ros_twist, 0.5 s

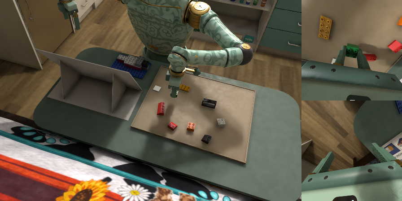R 455 -332 183, 0 0 -100, 35 94 0, 110. L 519 305 66, 1 1 -100, 97 25 1, 30. Base. Camera 1272 590 957, -56 -31 -77, -50 87 2

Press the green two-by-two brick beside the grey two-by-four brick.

right_twist: {linear: {x: 0.000, y: 0.000, z: 0.000}, angular: {x: 0.00, y: 0.00, z: 0.00}}
right_gripper: {position: 0.110}
left_twist: {linear: {x: -0.093, y: -0.204, z: 0.029}, angular: {x: 0.01, y: 0.00, z: -0.10}}
left_gripper: {position: 0.000}
cmd_vel: {linear: {x: 0.000, y: 0.000}, angular: {z: 0.000}}
